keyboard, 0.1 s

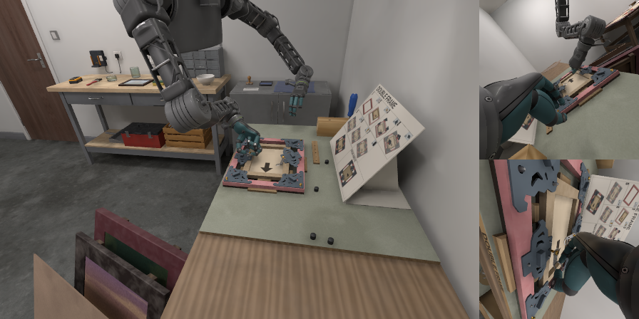R 12 488 834, -9 53 -84, 97 23 4, 9, tips 18 30 106, 18 62 108, 6 45 63, -10 43 55. L 232 435 1117, -14 92 -38, 31 40 86, 18, tips 15 -30 125, 23 -63 125, 7 -63 125, -10 -40 66. Base. Camera 1392, -2 52 86, 100 5 0

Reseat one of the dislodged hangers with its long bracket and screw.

R> f1 l1 x9 L> x1
